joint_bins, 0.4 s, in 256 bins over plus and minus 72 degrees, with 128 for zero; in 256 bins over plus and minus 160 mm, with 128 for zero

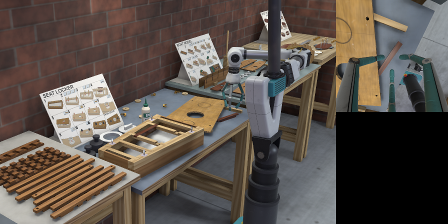R joints 76 88 -70 119 -91 90 42, 385 -377 71, 0 1 -100, -98 20 0, 51, tips 0 -32 200, 27 16 199, -28 16 199. Torso joints 278. Base. Camera -669 1716 971, 54 -76 -37, -81 -58 1

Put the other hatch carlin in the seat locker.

127 128 128 128 128 127 129 75 128 128 128 128 128 128 128 128 128 128 128 128 128
